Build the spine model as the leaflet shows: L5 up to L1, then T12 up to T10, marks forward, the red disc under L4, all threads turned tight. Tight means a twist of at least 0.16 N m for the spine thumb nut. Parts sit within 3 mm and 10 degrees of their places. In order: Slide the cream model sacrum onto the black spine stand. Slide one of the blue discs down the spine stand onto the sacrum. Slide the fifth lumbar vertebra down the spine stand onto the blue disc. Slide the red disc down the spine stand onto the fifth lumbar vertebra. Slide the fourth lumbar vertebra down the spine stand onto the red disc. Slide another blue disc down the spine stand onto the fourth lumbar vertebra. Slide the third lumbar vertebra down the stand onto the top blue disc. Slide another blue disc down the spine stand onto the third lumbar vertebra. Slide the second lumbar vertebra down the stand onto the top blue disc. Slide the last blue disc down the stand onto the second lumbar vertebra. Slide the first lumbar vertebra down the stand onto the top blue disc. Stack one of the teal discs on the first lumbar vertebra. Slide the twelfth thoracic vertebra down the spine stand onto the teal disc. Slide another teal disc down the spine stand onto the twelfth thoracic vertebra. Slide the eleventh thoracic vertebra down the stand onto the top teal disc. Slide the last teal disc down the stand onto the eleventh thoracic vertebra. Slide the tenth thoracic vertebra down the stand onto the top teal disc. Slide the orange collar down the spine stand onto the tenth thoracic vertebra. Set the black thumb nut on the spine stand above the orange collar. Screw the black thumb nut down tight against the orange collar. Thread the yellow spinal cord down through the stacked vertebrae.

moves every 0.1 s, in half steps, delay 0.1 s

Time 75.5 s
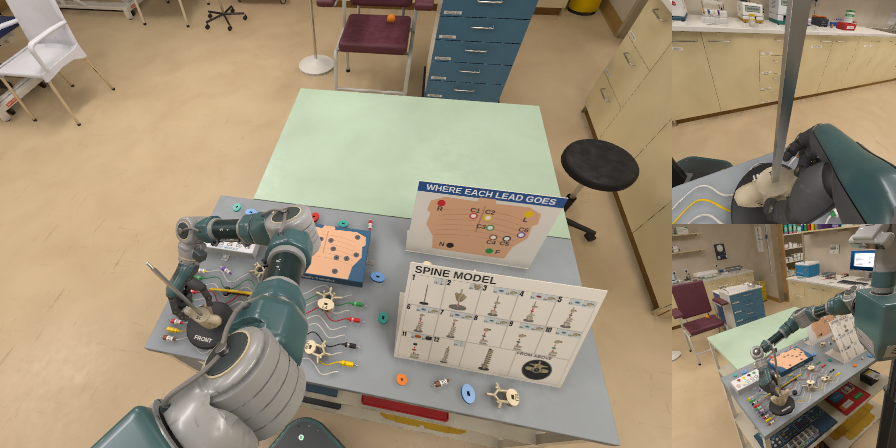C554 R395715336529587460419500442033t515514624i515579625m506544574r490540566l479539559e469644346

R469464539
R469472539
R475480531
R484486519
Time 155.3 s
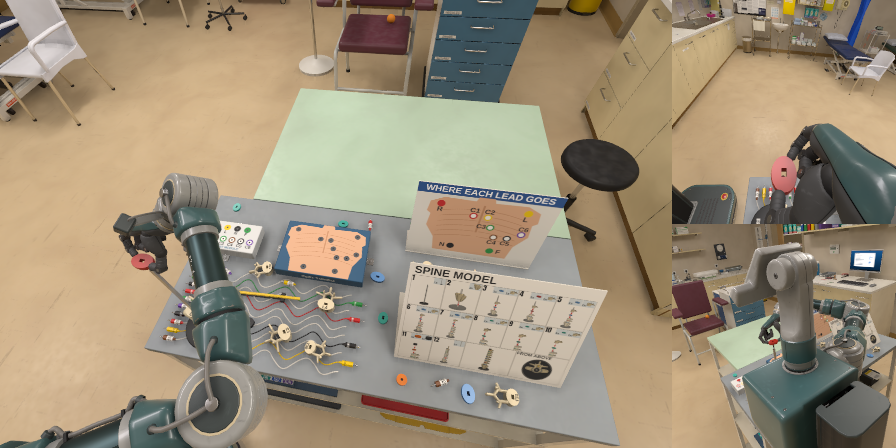C554 R395647331473587458415500553025t517519607i516574607m506545565r490543558l479541552e455620266

R497510497
R497510497
hold
R496502499
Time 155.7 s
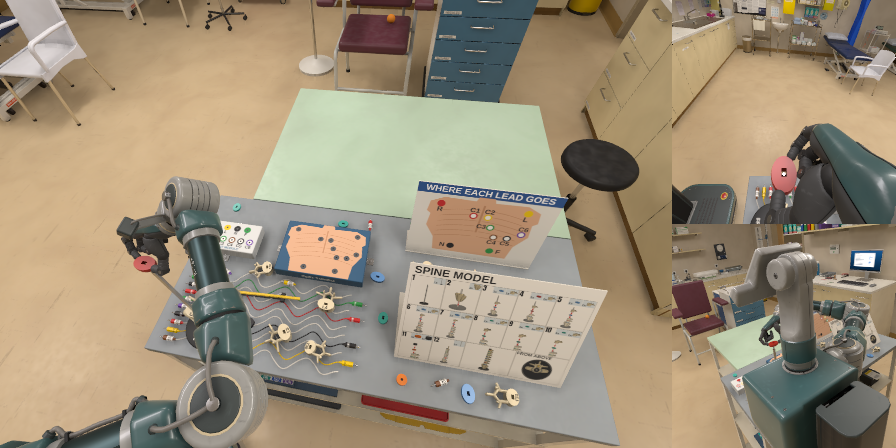C554 R395649331473587458415500553025t517519607i516574607m506545565r490543558l479541552e455620266

hold
hold
R496506499
R496514499
R496526499
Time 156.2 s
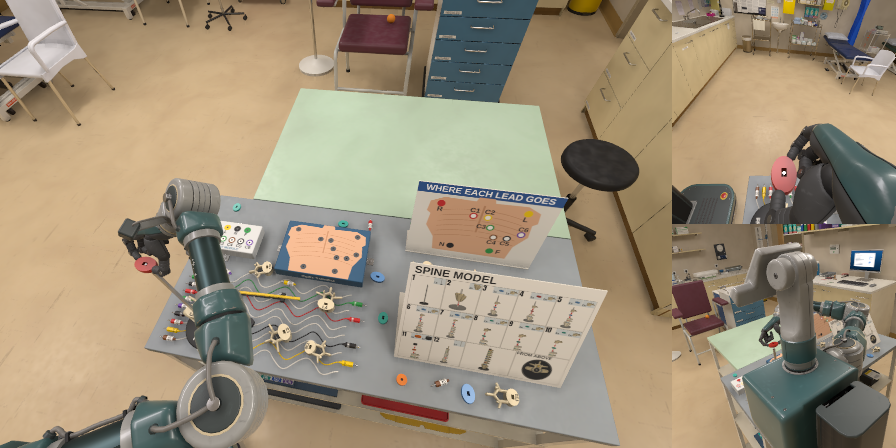C554 R395650331473587458415500553025t517519607i516574607m506545565r490543558l479541552e455621266

R498538499
R499560497
R498580499
R496602499t501504499
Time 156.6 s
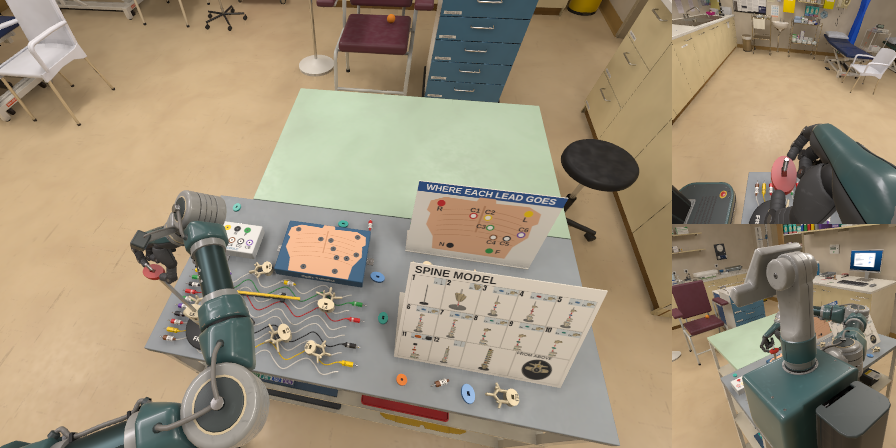C554 R395660331473587458415500553025t517519607i516574607m506545565r490543558l479541552e455623265

R496614499500502500500
R496622499
R498622499
R498622499t501505499i501495498m500500499r500500499e490534515
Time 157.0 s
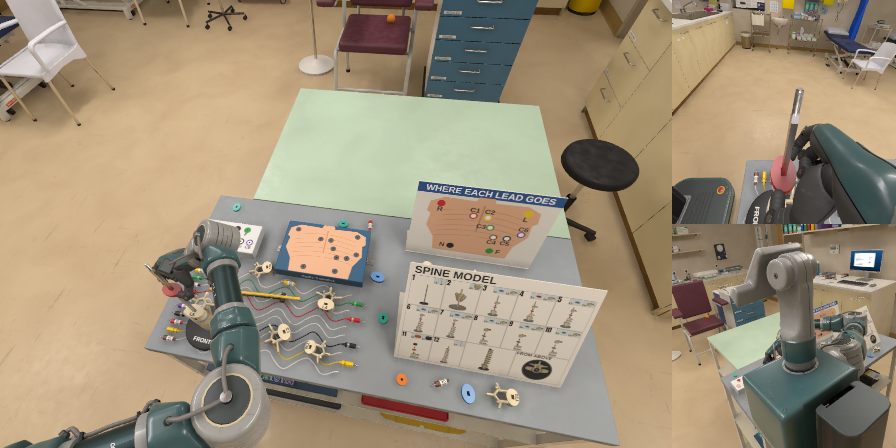C554 R395684331473586457415500553025t518519607i516574607m506545565r490543558l479541552e455631265

R496618499t501506499i501494498l500500499e487536516
R496602499t501507499i501493498m500500498
R497582497r499500499
R496552499t500508498i501493497
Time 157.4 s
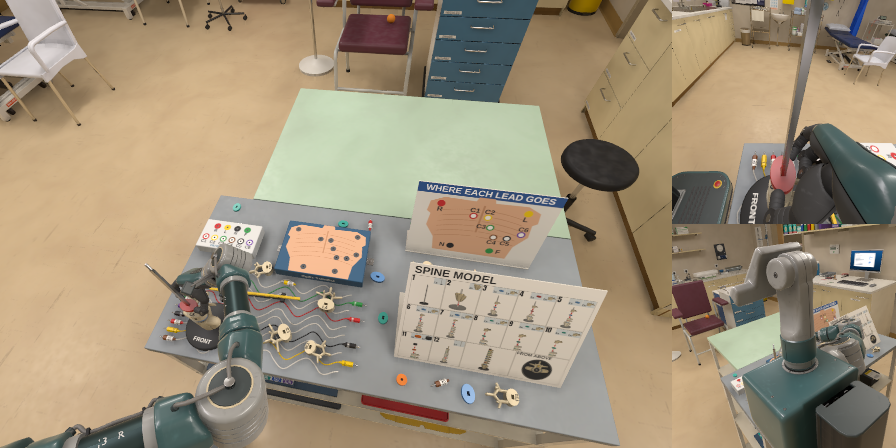C554 R395706331473586457415500553025t518519607i517573607m506545563r490543557l478541551e452638268

R496528499t500505499i501495498r500501499
hold
Rt500503499i500497499m500500501
R496500499r500499501l500500501
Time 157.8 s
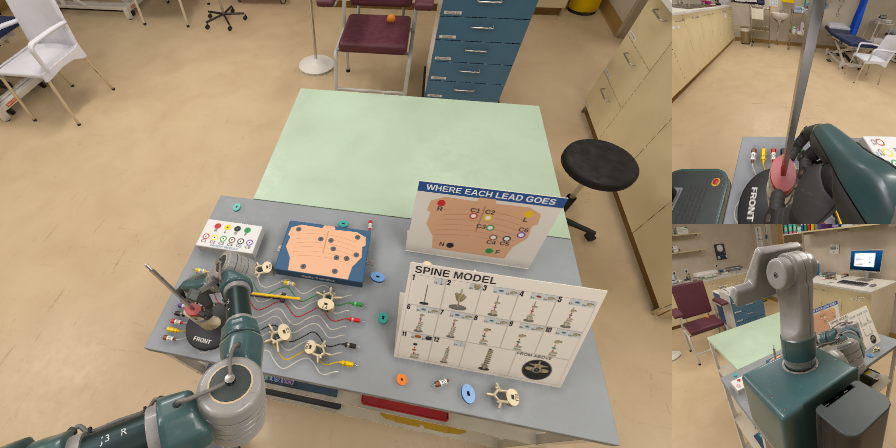C554 R395712331473586458415500553025t518519607i517573607m506545563r490543556l478541551e451642269

Rm500500502
R496500499i500497499m500500501
Rt500501500i500499500m500500499r500501499
Rt500499500i500501500m500500499l500500499
Rt499498500
Rt499498501i500502500
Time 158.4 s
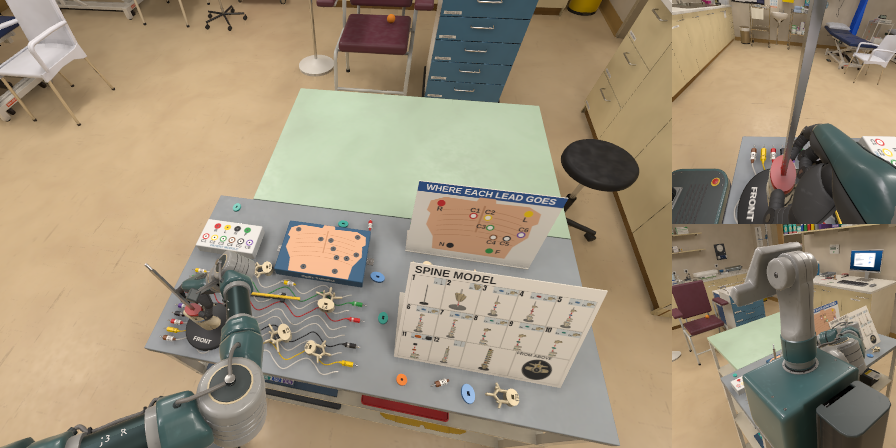C554 R395712331473586458415500553026t519519606i516574607m506545563r490543556l478541551e451642269

R499498497t499498501i500503500
Rt499495504i499506504m500500502r500499501l501500501
R499500497t498494504m500499505r500500503
Rt496494504m500499507r500499504l501498505
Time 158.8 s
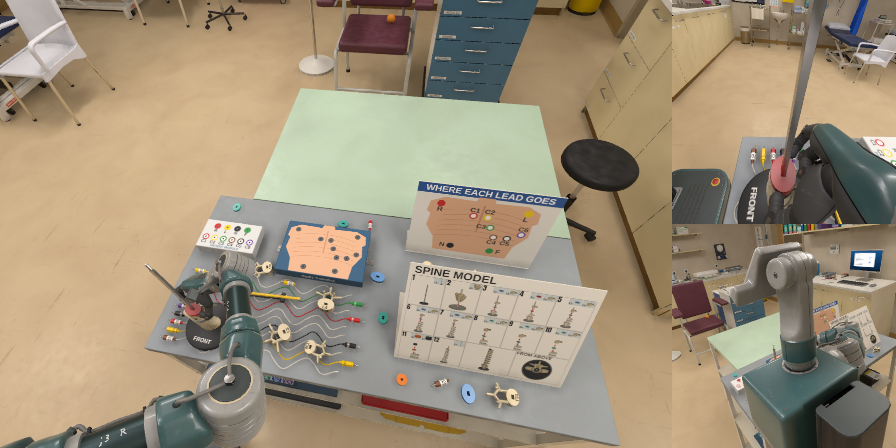C554 R395711332473587458415500553031t518516608i516579610m506545565r490543557l478541551e451641269

Rt497497502m500499507l500499503
Rt499500500m500500505r500497504l501498504
Rm500500503r500498504l501498503
R496496499l501499503
